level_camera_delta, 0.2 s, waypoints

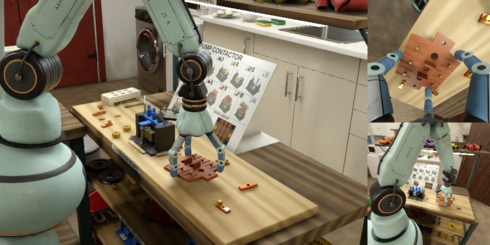R 27 508 985, 0 100 0, 74 0 67, 117, tips 0 -66 147, 57 32 146, -58 32 147. Base. Camera 589, 0 37 93, 100 0 0

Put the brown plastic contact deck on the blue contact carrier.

R498448505500500500485t500508501i486493501m514493501
